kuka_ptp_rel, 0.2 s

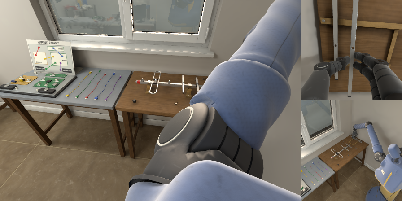R joints 34 119 -107 65 -26 47 44, -72 -1170 56, 3 0 -100, 95 31 2, 6, tips 0 -14 176, 15 14 177, -15 14 178. Torso joints 587. Base. Head -63 40. Camera 88 -87 653, 35 -68 -65, -89 -45 0

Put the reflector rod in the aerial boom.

PTP_REL {A1 -3.35, A2 2.38, A3 5.07, A4 3.12, A5 -2.10, A6 -0.30, A7 0.45}
GRIP(0.0)
